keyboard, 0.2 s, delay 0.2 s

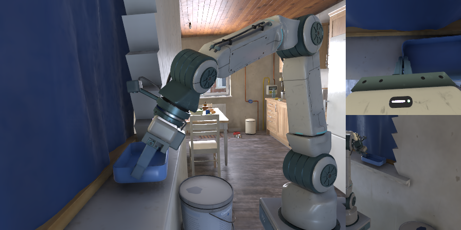R -78 172 427, -53 85 0, 1 1 100, 2. Camera 219, -1 15 99, 100 5 0

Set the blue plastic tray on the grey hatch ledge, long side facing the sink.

> a2 f8 s2 e1 x2
